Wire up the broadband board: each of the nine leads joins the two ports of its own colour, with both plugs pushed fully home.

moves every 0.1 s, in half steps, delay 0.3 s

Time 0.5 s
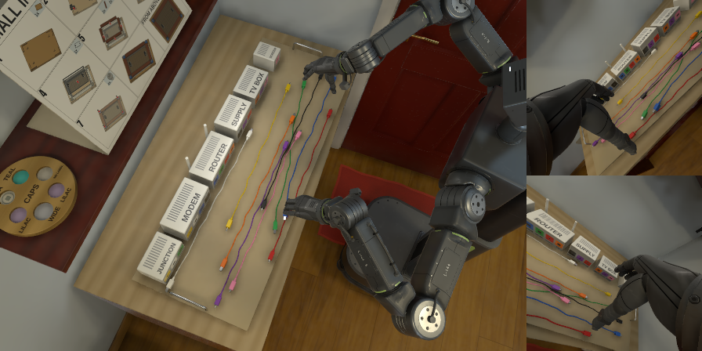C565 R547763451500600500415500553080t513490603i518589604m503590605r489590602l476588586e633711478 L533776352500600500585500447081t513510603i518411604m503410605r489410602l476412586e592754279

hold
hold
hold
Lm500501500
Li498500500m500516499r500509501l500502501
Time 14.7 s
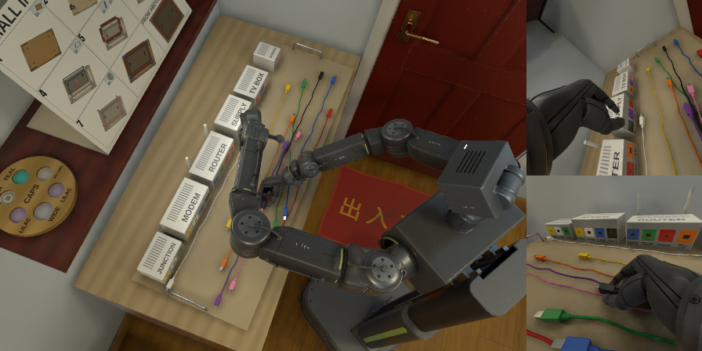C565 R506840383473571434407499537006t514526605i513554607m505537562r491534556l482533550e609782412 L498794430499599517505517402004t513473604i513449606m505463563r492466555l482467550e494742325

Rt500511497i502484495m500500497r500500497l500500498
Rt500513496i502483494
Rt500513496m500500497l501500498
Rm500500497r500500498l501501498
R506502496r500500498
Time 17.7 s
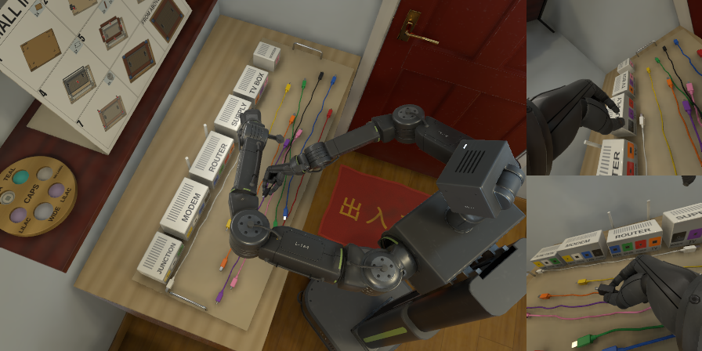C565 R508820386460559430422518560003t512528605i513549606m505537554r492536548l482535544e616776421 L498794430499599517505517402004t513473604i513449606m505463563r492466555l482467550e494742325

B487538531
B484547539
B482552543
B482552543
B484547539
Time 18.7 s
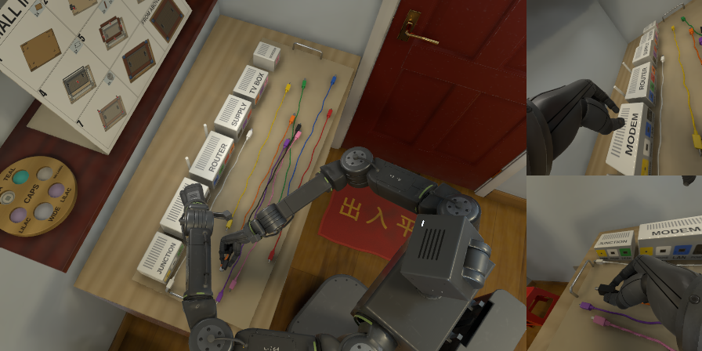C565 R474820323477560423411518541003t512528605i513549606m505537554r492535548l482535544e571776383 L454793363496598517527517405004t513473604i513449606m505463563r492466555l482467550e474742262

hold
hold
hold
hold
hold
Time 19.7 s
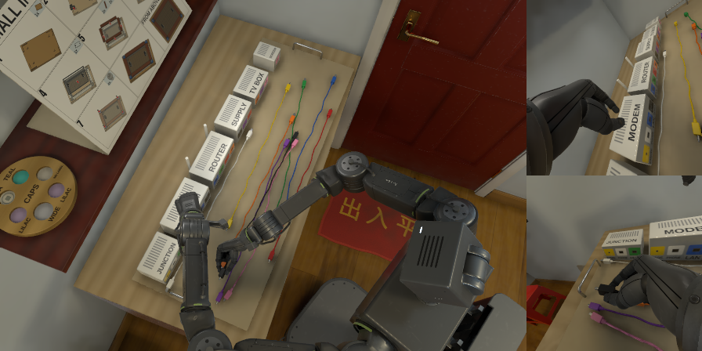C565 R473820322477559423410518540003t512528605i513549606m505537554r492535548l482535544e570776381 L453794362495599516528517405004t513473604i513449606m505463563r492466555l482467550e473742259

R509498548488520493500t502513496i502486495m500500499 L495510522506500502500
R512500571483530491500t502514496r499501499l500500499 L492518535510500503500
R513500581481536489500 L488524543514500505500
R511502584479538487500 L487534547518500507500
R511502582477540487500m500501499r500500499 L485542549520500507500
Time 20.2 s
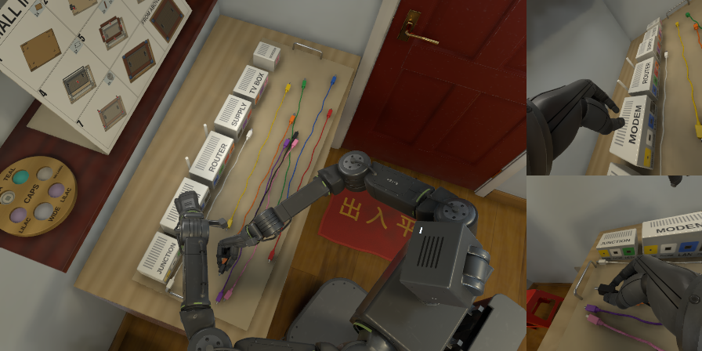C565 R474820328472556422415523547003t513528605i513549606m505537554r492536548l482535544e573778383 L452795365495598519528520406004t513473604i513449606m505463563r492466555l482467550e473744262

R509502580477540487500 L485552549522500507500
R508504576477540487500 L485558547525500509500
R508504572477540487500 L488564541527500508500
R508506570477540487500 L492564533525500509500
R508506566479540487500 L495562522520500507500
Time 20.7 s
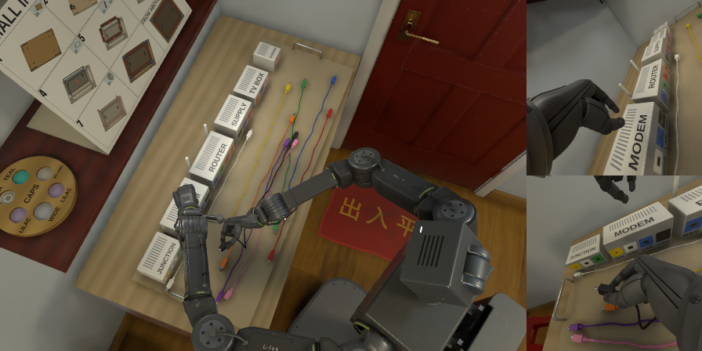C565 R475820345455547424433539564003t513528605i513549606m505538553r491536547l482535543e581781387 L448804375491594533526534410004t513473604i513449606m505463563r492466555l482467550e475753269

R506506562479540487500 L499556514514498505500
R506506560479540487500 L500548508
R503508556477540487500 L502540504
R503508552477540487500 L502530502
R503510548477540487500 L502526498500500500500
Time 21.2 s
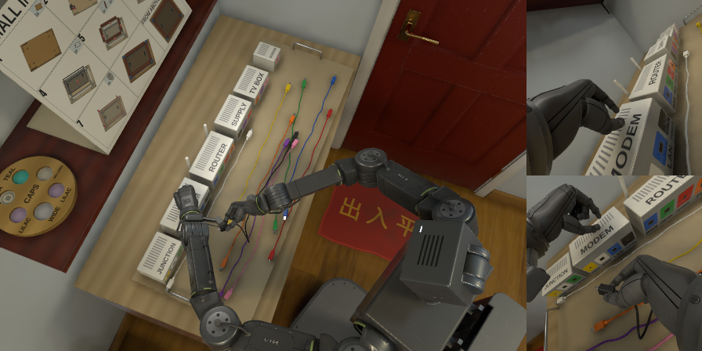C565 R475821359438541433458555572003t513528605i513549606m505538553r491536547l482535543e586784388 L446816381487589545525546415004t513473604i513449606m505463563r492466555l482467550e479765274

R499512546477540487500 L502524502t499504502
R497514546477540487500 Lt499507503
R495514544479540487500t502515495i503484494 L500520506t499509504
R494516542479540487500t502514495i503486494 Lt499511504
R494516538477540487500 Lt499513504
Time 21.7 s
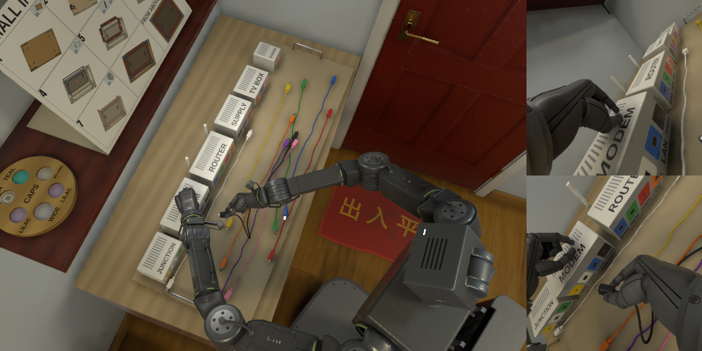C565 R475823369424537446484570570003t513528605i513549606m505538553r491536547l482535543e586787387 L446819380487588546525548416000t513465602i513449606m505463563r492466555l482467550e479765275

R494518534477540485500t501514495 Lt498515504
R494518530477538485500 Lt498516504
R494518526477538487500 Lt498518504
R491518525481534489500 Lt498519504
R489520523483528491500 Lt498520504
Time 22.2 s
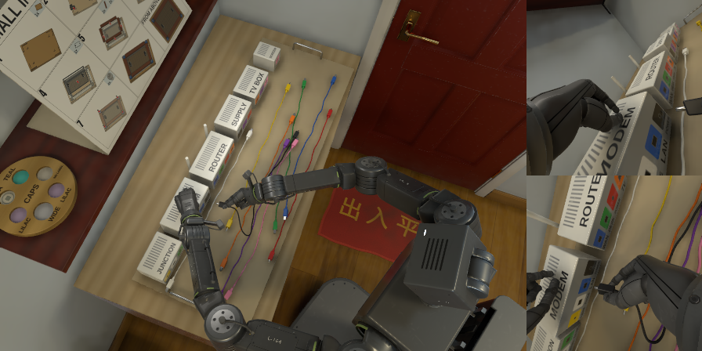C565 R474826377415537463510580559003t513528605i515549606m505538553r491536547l482535543e583788384 L446819380487588546525548416000t513465602i513449606m505463563r492466555l482467550e479765275

R485526523490518493500 Lt498521504
R483530523 Lt498522504
R487524517 Lt498523504
R493514510 Lt498524504
Lt498524504
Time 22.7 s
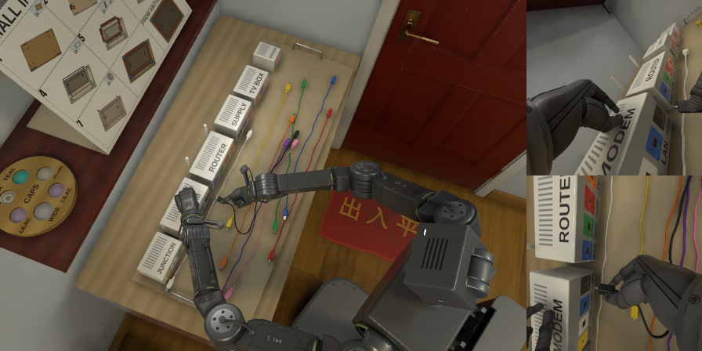C565 R471830381412539475524585547003t513528605i515549606m505538553r491536547l482535543e578788380 L447818380487588546525548416000t513467603i513449606m505463563r492466555l482467550e479765276

Lt499525503
Rt503514495i501486495 Lt499526503
hold
Lt499527502
Lt499528502
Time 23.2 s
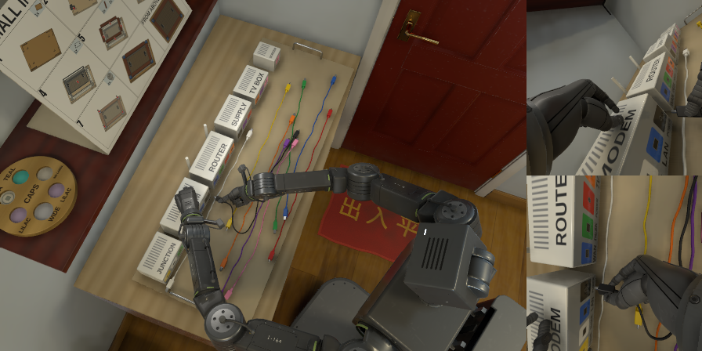C565 R471832382412540475525585547003t513528605i515549606m505538553r491536547l482535543e577787379 L447818380487588546525548416000t513468604i513449606m505463563r492466555l482467550e479765276

R494504504
R492506506t501513496 Lt499528502
hold
Lt499528502
Lt499529503
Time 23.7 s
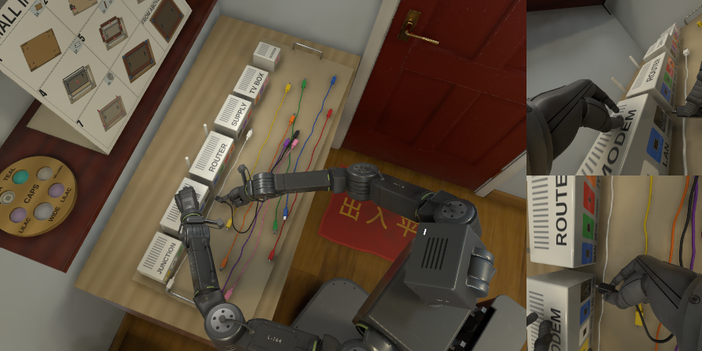C565 R470832383412540475525585547003t514529604i514550606m505538553r491536547l482535543e577787379 L447818381487588546525548416000t513469603i513449606m505463563r492466555l482467550e479765276

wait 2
R492502500500496502500 Lt500529503
R486502499502492504500 L502526502t500529502
R482502499502488504500
R482502499502486504500t500513496 L502524502t500530502
R484500501
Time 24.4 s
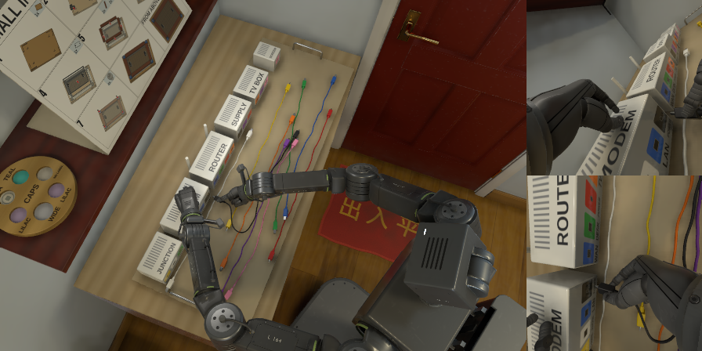C565 R469832383412539473523585548003t514528605i514550606m505538553r491536547l482535543e576787378 L447818381487588546525548416001t512469604i513449606m505463563r492466555l482467550e479765276

R488502503500494502500
R492502502 Lt501529502
R492502502
R492500504
R492500504 L502524500
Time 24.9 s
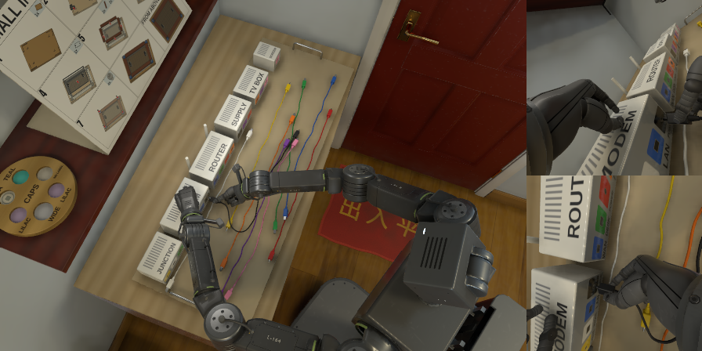C565 R466833382413538468518585550003t514528605i514549606m505538553r491536547l482535543e573786377 L446818381487588546525548416002t512470603i513449606m505463563r492466555l482467550e479765276

R494500504
Rt502516494i503483493
Rt502519493i503480492 Lt502529503
Rt503521492i503478490
Rt503523490i502475488 Lt502528503
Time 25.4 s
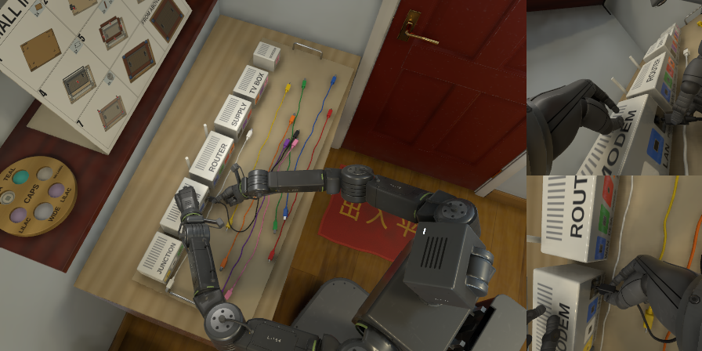C565 R465833383413537468518585550003t512528604i514550606m505538553r491536547l482535543e572785377 L446818381487588546525548416002t512470603i513449606m505463563r492466555l482467550e479765276

Rt504525489i503473486
Rt505526488i505472486
hold
R498500502498504496500
R496498500495510488500 Lt502528503
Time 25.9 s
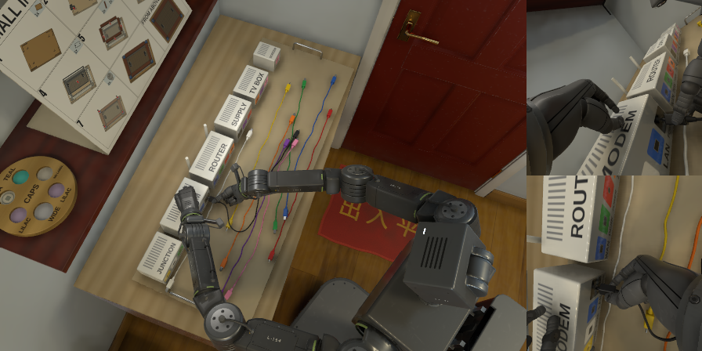C565 R465833383413537468518585550002t511529604i513549606m505538553r491536547l482535543e572785377 L446818381487588546525548416002t513470603i513449606m505463563r492466555l482467550e479765276

R494498500493514482500
R494498500491518479500 L502526500t503528502
R492498502491518481500
R490498503493514482500
R490498503493512484500t509526488i506473486 L502526502
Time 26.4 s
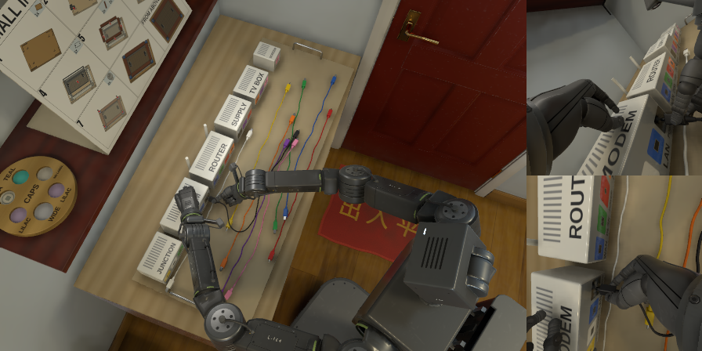C565 R465832383414543472528585545001t510529604i513549606m505538553r491536547l482535543e569783375 L446818381487588546525548416001t513470604i513449606m505463563r492466555l482467550e479765276

R486498501493510486500
R484496501493508488500 L502526502
R484496501495508488500 Lt503529503
R484496501495506490500e462462472 L502526502t503530503
R484498503t511524489e467466476
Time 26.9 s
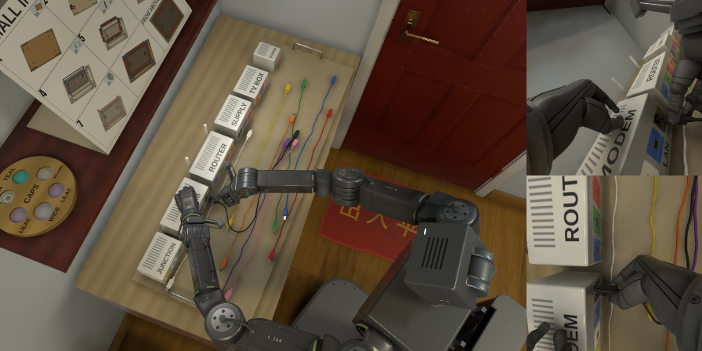C565 R464832383417551477541583538001t508530603i513550606m505538553r491536547l482535543e562778371 L446818381486588546525548416001t513469603i513449606m505463563r492466555l482467550e479765276

R484498505e475472479
R486498505e483482485
Rt506524489i506471485
hold
hold
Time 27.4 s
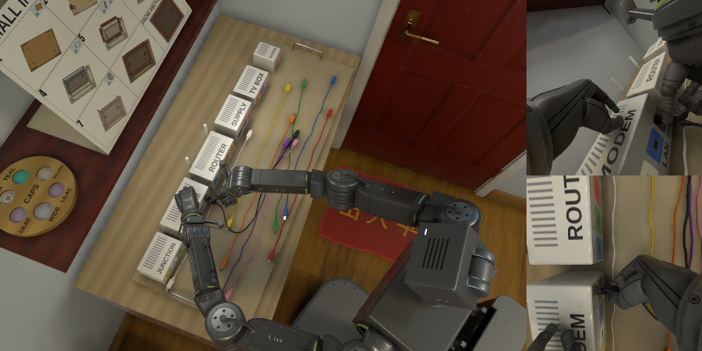C565 R462831383419554478545582535001t511531604i513551606m505538553r491536547l482535543e557773367 L446818381486588546525548416000t513469603i513449606m505463563r492466555l482467550e480765276

Lt503530503
R494500504502500502500t505526487i506468483
R498500508504496508500t506528486i507466481
R501500510507492514500e532516538 Lt504529503
R501500512507488518500e535516542
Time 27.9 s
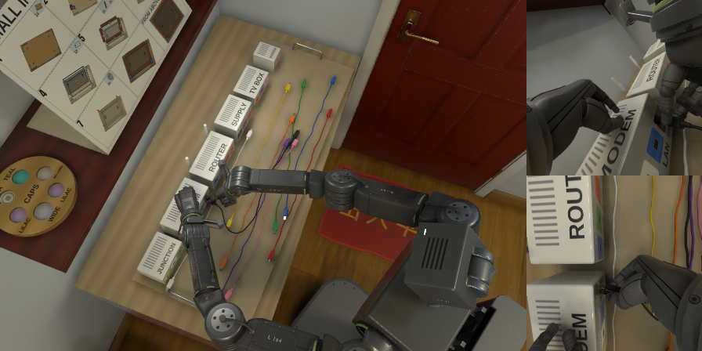C565 R462831383419554478545582535001t509531603i513551606m505538553r491536547l482535543e557772367 L446818381487588546525548416000t513469603i513449606m505463563r492466555l482467550e479765276

R499500514507488518500
R495500512
R491500511
Lt504528503
hold
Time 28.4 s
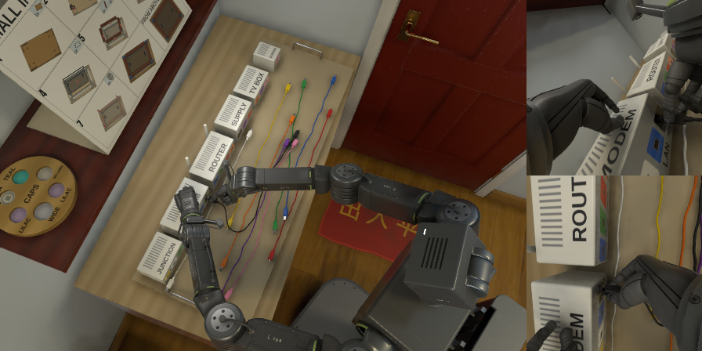C565 R462832384416548475535584542000t507532603i513551606m505538553r491536547l482535543e563776373 L446818381487588546525548416000t513469603i513449606m505463563r492466555l482467550e479765276

hold
hold
R496500502t506514495i503481493 Lt504527504
R500504504500500500500t501500500i500499500
Rt500499500i500501500
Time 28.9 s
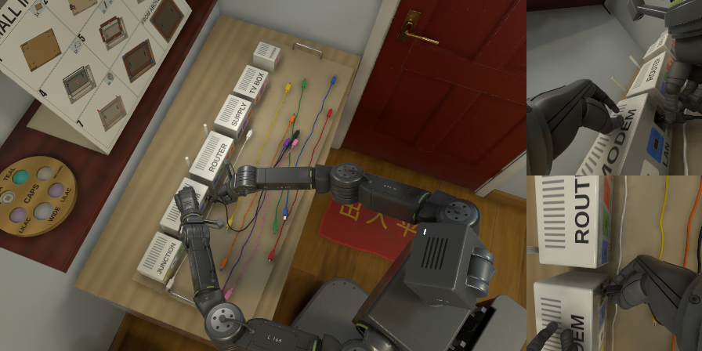C565 R462832385416547475535584542000t505533602i513551606m505538553r491536547l482535543e562775373 L446818381487588546525548416000t513469603i513449606m505463563r492466555l482467550e479765276

R502506502t500498500i500501500 Lt503527503
R512506497500500502500t501499500i500502500
R523506491500498504500t501501500i500499500
R533506486502498506500t502497500i500504499m500500501r500500501l500500501 Lt501528503
R537506484502496506500t506495501i500502499m500498503r500499504l500500502 Lt501529503
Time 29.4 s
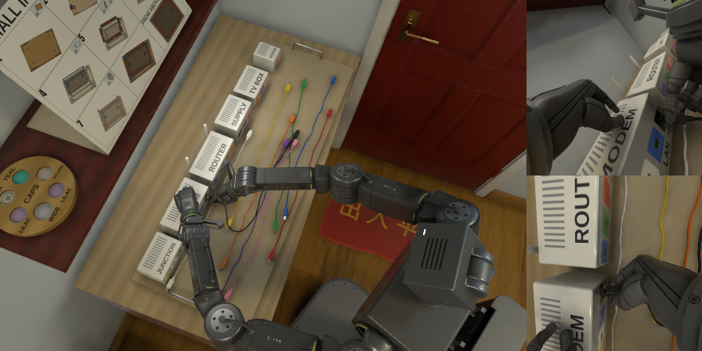C565 R462832385415547475534584542003t504530603i513553607m505538553r491536547l482535543e563776374 L446818380487588546525548416000t514468603i513449606m505463563r492466555l482467550e479765276

R527502488t508493502i500501499m500499506r500499503l500499502 L504526504
R516502493t506497501m500499503r500498505l501498505 Lt501529503
Rt503499501m500498504r500500503l500499503 Lt501529503
Ri500499500m500499503r500501503l500500503
Rm500499503r500500502l500500502 Lt500529503
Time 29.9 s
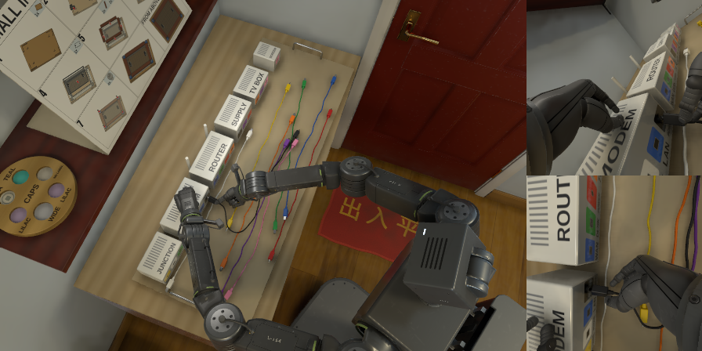C565 R468833382414545474531584544009t512524604i513555606m506537557r491535551l482533546e571780380 L446818381487588546525548416000t514469603i513449606m505463563r492466555l482467550e479765276

hold
R498504502t500505500i500494500m500501503r500499502l501500502
R496506500 L502528504
R496508498t500505500i500493500 Lt500530502
Rt500505500i501493500 L502530504
Rt500505500i501493499
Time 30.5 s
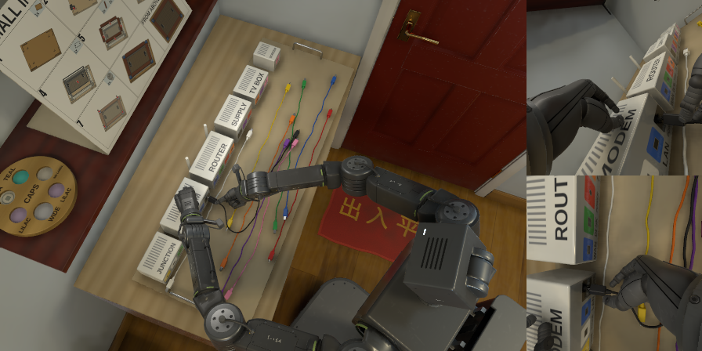C565 R468833381414545474531584544005t512526605i513552606m506536562r492534555l482533550e572780380 L446818381487588546525548416000t513469603i513449606m505463563r492466555l482467550e479765276

Ri501496499
Rt501506498i501493498m500500499l500500499 Lt500528504
Rt502512496i502487496m500500497r500500498l500500498 L502528502
R498500502t502516494i503483493 Lt500527504
R498496504t502513496i503485495m500500497r500500497l501500498 Lt500526504
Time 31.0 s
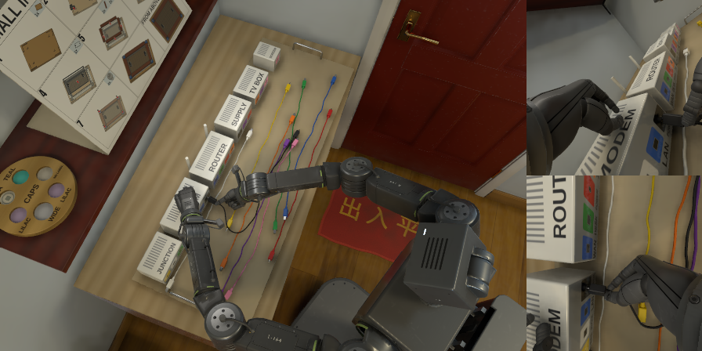C565 R468833381414545474531584544000t512530605i514546606m506536563r492534556l482533550e571780380 L446818381487588546525548416000t513469602i513449606m505463563r492466555l482467550e479765276

R498494506t501509498i502490497m500500497l501500498
R494492504t501510497i501490496r500500498 Lt500526504
R490492505i499489496m500500497r500500498l500500498 Lt500525504
R486494505r500500498l500500498 L502530504
R486496505m500501498
